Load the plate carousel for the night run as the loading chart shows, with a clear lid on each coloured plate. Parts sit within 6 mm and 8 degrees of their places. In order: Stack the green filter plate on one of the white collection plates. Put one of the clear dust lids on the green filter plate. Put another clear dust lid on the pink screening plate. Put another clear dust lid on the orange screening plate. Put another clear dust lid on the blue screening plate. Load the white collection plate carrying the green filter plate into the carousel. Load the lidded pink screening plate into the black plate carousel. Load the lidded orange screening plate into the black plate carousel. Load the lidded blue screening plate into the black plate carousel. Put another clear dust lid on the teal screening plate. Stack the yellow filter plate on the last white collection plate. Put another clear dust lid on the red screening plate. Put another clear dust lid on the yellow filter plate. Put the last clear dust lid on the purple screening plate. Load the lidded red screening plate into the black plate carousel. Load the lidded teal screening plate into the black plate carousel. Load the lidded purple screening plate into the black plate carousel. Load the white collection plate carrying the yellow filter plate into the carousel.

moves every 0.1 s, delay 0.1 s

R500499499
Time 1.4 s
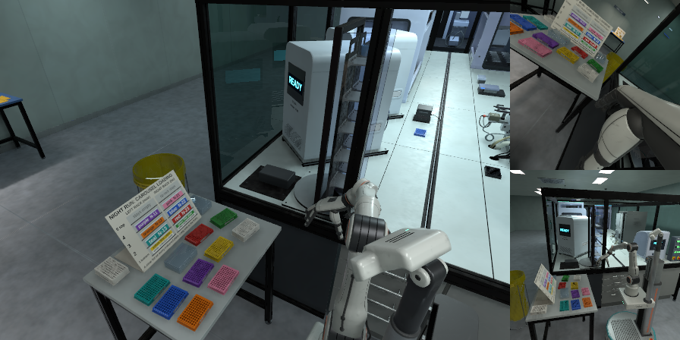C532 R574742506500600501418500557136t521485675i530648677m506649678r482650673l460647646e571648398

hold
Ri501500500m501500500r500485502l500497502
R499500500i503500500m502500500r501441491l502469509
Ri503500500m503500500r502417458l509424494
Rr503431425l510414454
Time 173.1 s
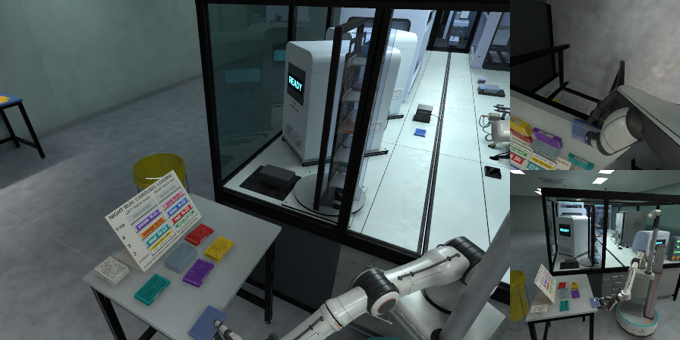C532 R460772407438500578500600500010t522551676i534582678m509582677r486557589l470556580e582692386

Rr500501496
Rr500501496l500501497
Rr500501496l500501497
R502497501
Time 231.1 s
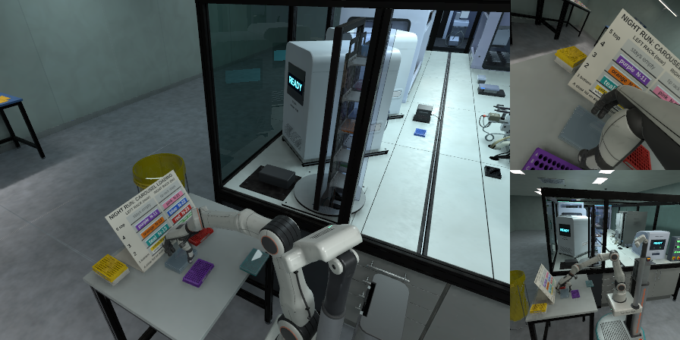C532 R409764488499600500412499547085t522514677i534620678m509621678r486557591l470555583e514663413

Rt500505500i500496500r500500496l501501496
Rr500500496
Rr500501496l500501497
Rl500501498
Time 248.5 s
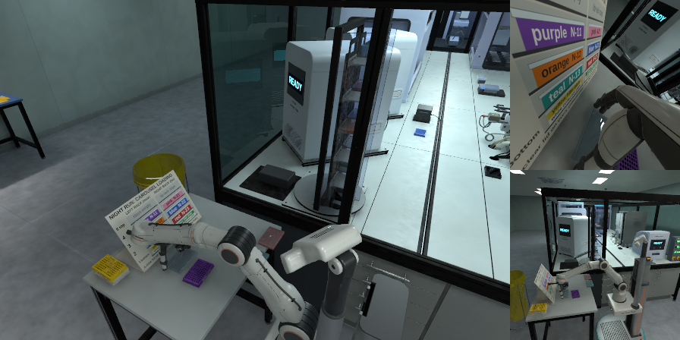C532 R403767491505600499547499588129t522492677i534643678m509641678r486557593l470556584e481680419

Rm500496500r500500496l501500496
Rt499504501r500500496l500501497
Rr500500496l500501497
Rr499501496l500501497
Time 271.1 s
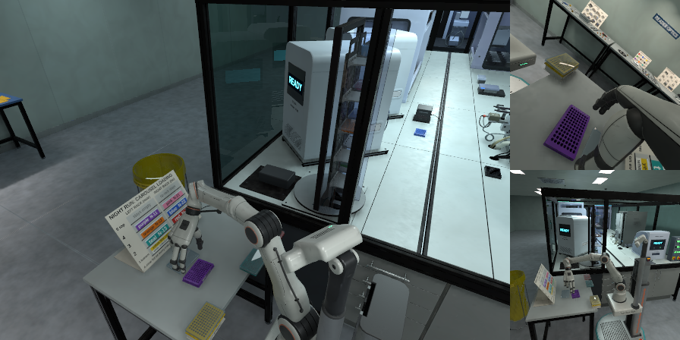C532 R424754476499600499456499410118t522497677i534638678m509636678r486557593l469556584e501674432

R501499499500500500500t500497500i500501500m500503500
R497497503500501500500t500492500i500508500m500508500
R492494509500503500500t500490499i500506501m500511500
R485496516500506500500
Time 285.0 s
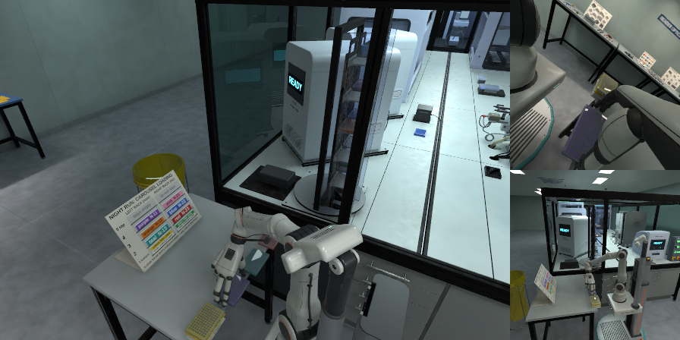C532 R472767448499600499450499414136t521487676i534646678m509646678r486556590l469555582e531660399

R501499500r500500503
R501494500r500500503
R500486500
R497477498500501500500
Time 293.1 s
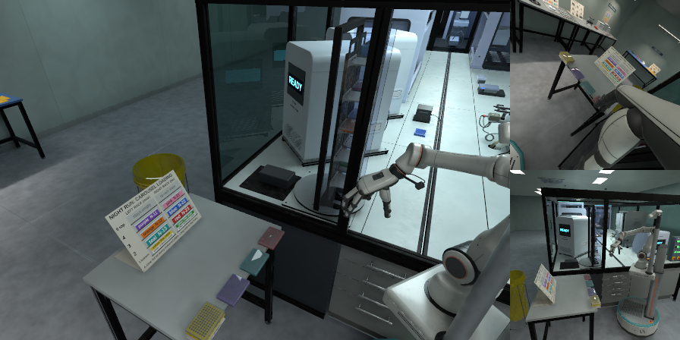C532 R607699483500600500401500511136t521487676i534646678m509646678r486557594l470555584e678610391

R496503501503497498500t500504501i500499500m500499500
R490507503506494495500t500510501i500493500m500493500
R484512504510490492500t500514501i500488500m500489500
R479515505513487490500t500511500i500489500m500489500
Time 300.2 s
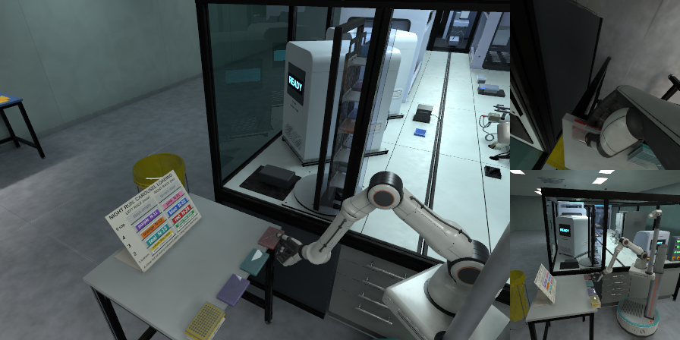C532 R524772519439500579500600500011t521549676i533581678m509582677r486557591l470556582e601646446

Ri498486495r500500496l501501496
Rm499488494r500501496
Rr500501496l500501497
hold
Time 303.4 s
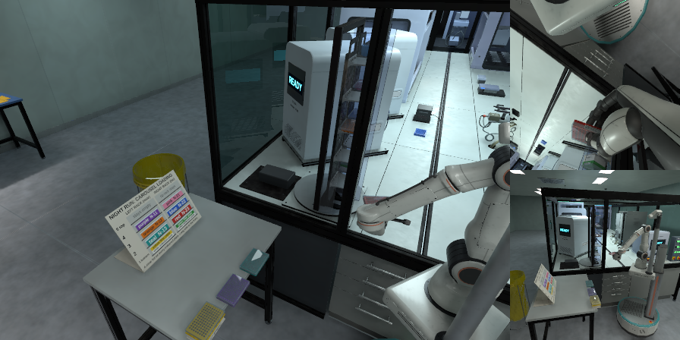C532 R635707504552501585500600499010t521549676i534580677m509581677r485561579l469559572e668607415

R523490553501493500500
R521493554500489500500
R521493553500485500500
R523492553500483500500
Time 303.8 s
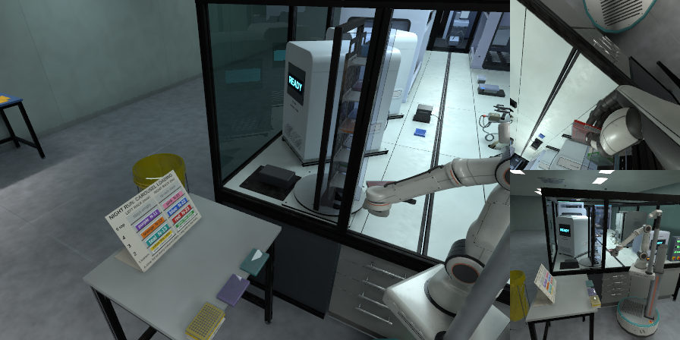C532 R644703528543501590500600499010t521549676i534580677m509581677r485561579l469559572e670607413

R526491550500482500500
R527490544500481500500
R529488539500480500500
R529486532500480500500
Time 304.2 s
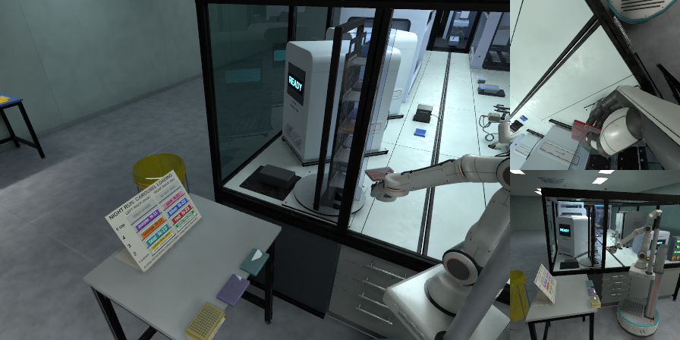C532 R654699550517500599501600500010t521549676i534580677m509581677r485561579l469559572e670607409

R530484529500480500500
R529482528500480500500
R529481528500480501500
R529480528499480500500
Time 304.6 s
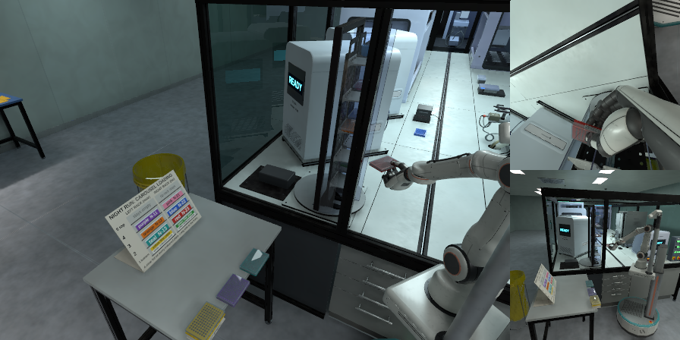C532 R666690565483499598500600501010t521549676i534580677m509581677r485561579l469559572e668607411

R530478530499480500500
R531477534500479500500
R528480534501480500500
R523484532501482500500
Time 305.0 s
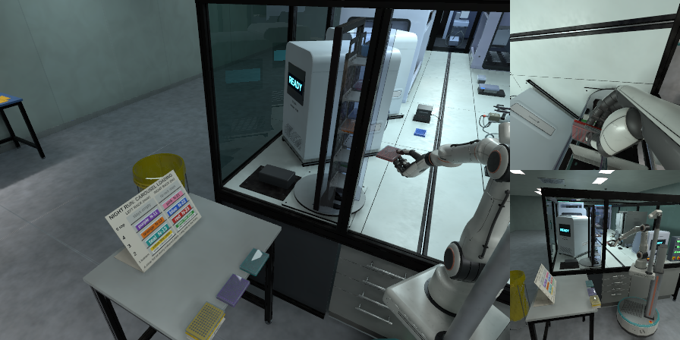C532 R675682577456501590500600499010t521549676i534580677m509581677r485561579l469559572e673608429

R513490528501486500500
R501495523502490500500
R494497515502495500500
R492498508
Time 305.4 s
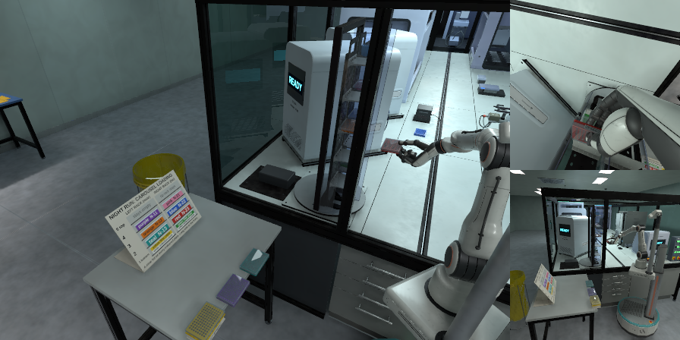C532 R678679588439501579500600499010t521549676i534580677m509581677r485561579l469559572e679612444

R495498502
hold
hold
R499499499
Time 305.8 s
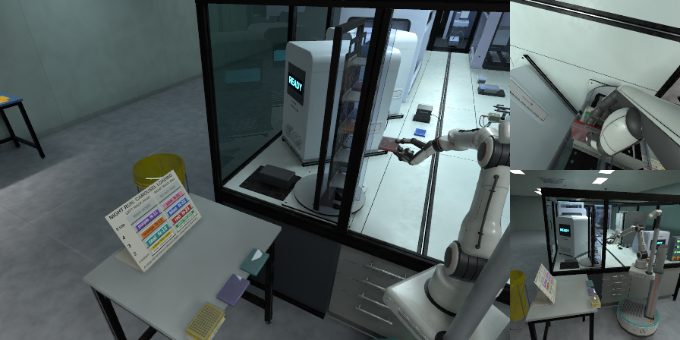C532 R677679590439500579501600500010t521549676i534580677m509581677r485561579l469559572e678612444

hold
hold
hold
Rt505525491i496485494
hold
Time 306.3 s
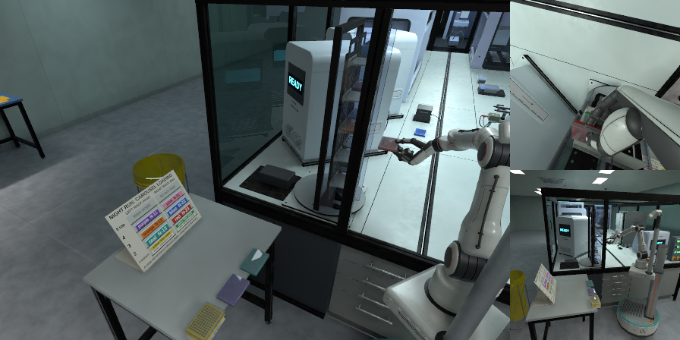C532 R677679590439500579500600500010t521549676i534580677m509581677r485561579l469559572e678612444

R499499498
hold
R499499498
hold
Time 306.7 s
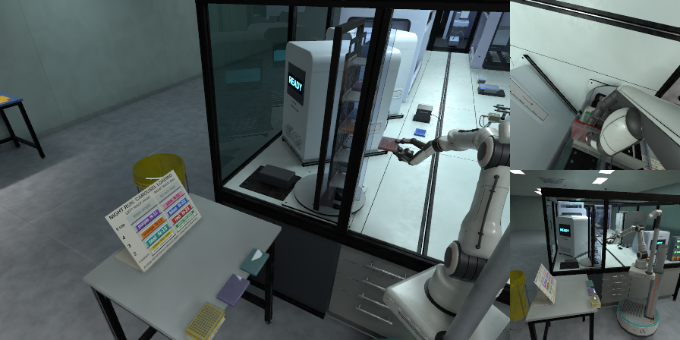C532 R676679589439500579500600500010t522549676i533580677m509581677r485561579l469559572e678612443

hold
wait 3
R493499505
R486499512
R480500515
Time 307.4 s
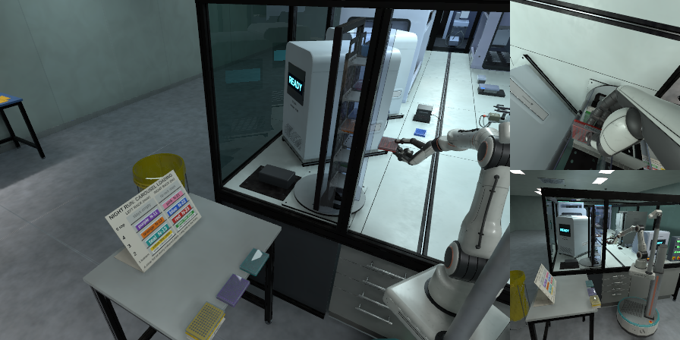C532 R674679591439500579500600500010t522549676i533580677m509581677r485561579l469559572e678612445

R478500515
R480500512
R484500508
R490499505
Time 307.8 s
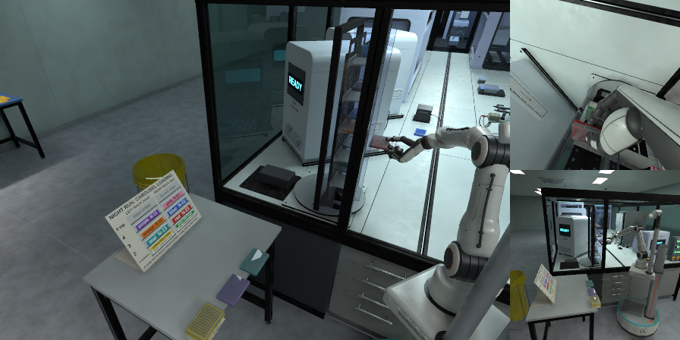C532 R665679598439500579500600500010t522549676i533580677m509581677r485561579l469559572e676613449

R493500502
hold
R499499499
hold
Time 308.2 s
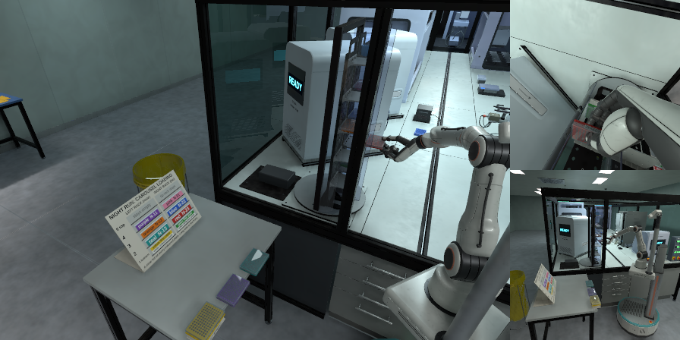C532 R663680599439500579500600500010t522549676i533580677m509581677r485561579l469559572e676614449

hold
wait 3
R492500503
R483501508499500499500
R475503512499500498500
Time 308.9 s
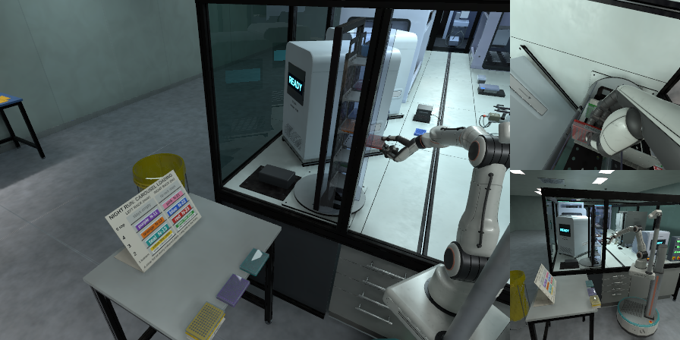C532 R659680601439501579501600499010t522549676i533580677m509581677r485561579l469559572e675614451

R472503513499501498500
R475505511499501498500
R482506507
R492507502
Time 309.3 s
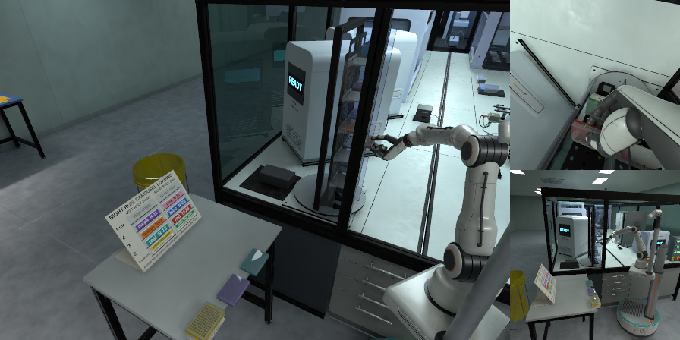C532 R649683606439504579504600498010t522549676i533580677m509581677r485561579l469559572e672616455

R499505499500501500500
R501503499
R501502499
R501501501
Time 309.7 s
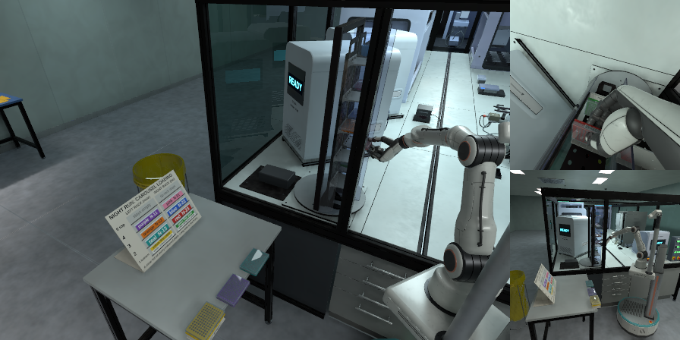C532 R648685607440504580504600498010t522549676i533580677m509581677r485561579l469559572e672616455

R502500501
R501500500
R500499498t503519494i498489496m499492497
Rt501506498i500496499m500497499
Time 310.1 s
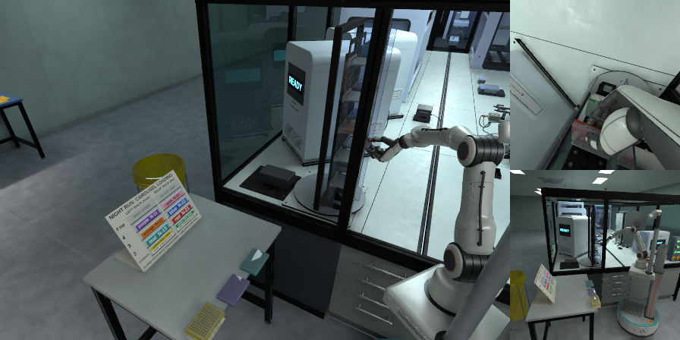C532 R649685607440504580504600498010t522549676i533580677m509581677r485561579l469559572e672617456

R499498498t500499500i500501500m500501500
R500498498t500499500i500501500
Rt500499500i499502500m500502500
Rt500498500i500502500m500502500
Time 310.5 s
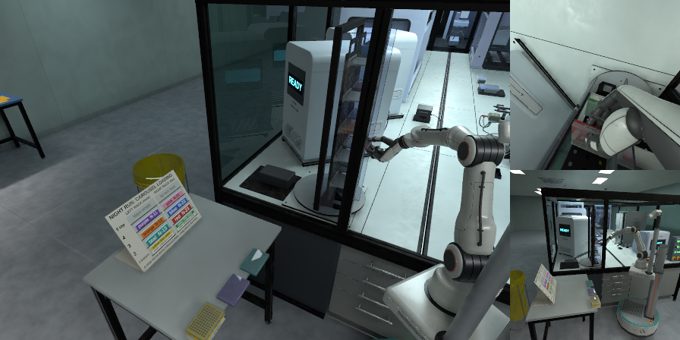C532 R649685607440504580504600498015t522546676i533583678m509583678r485561579l469559572e672616456

Rt500495500i500507500m500507500r500499502l500499502
Rt500491500i500511500m500511500l500500504
Rt500493500i500510500r500497508l500499505
Ri501506500r500498506l502497508
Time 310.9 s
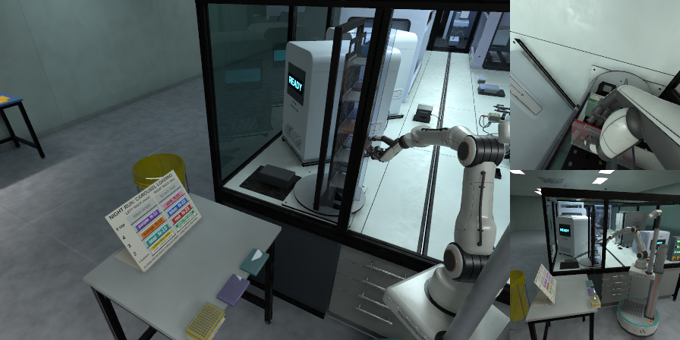C532 R649685607440504580504600498035t521538676i533594678m509594678r485558585l468558577e672616456

Rm500502500
Rr500500503l501499503
Rr500500503l500500503
Rr500500503
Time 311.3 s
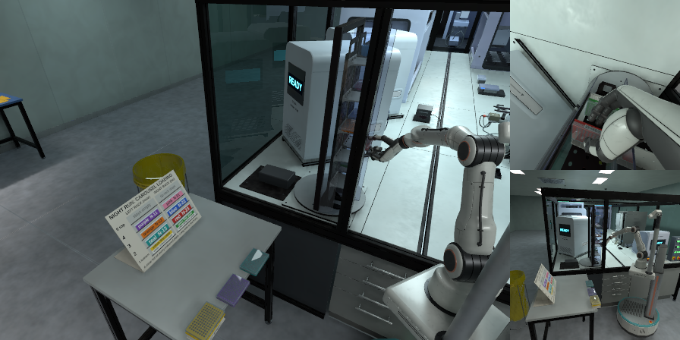C532 R649685607440504580504600498036t521537676i534595678m509595678r486558589l469556582e672616456

Rr500500503
R500498499r500500503l501499501
R501498498
R508498494r500500502
R516497489500499500500
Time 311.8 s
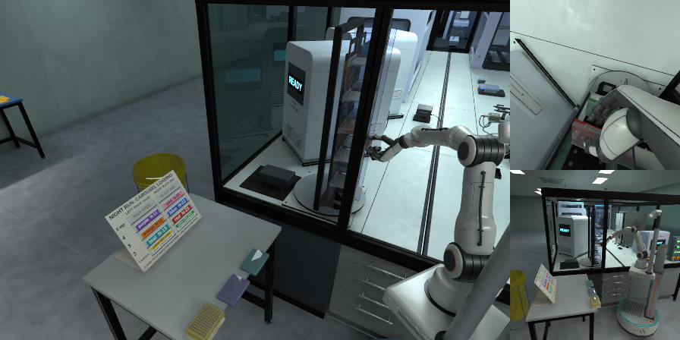C532 R649685607440504580504600498036t521537676i534595678m509595678r486558593l470555585e672616455

R519493488500497501500
R517489491501494501500
R511487496502492502500
R504486501502491503500
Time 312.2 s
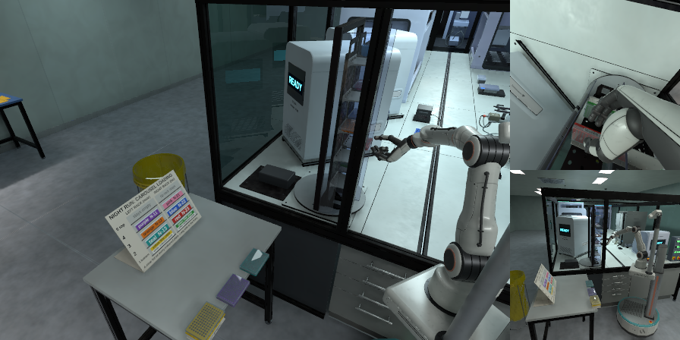C532 R656682602435503576503600499036t521537676i534595678m509595678r486557594l470555585e676616454

R498489504501492502500
R495493504501495501500
R493496504
R491498503500499500500
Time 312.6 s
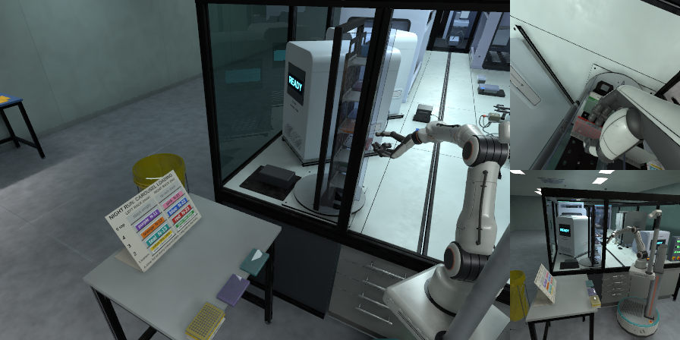C532 R655678604428500570500600500036t521537676i534595678m509595678r486557594l470555585e677618458

R492499503
R495498502
R497499500
hold
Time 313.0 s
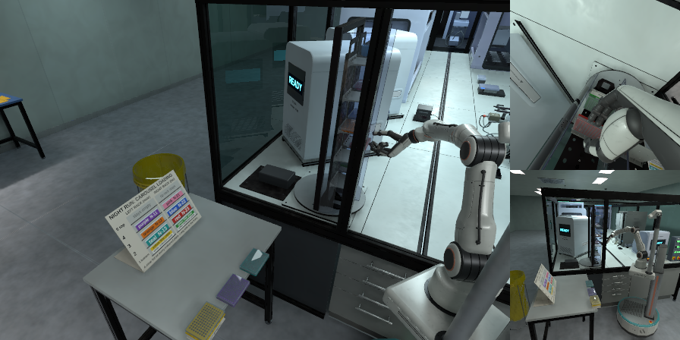C532 R652678606428501569500600500036t521537676i534595678m509595678r486557594l470555585e676618459

hold
hold
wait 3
R502498498
R503497499
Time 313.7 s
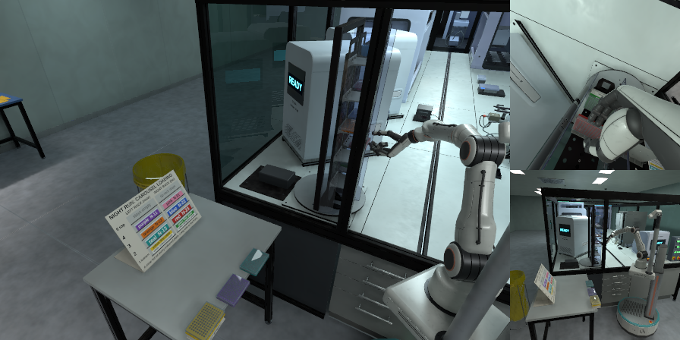C532 R652678606428501569500600500036t521537676i534595678m509595678r486557594l470555585e676618459

R504497501
R504499503
hold
R500499501
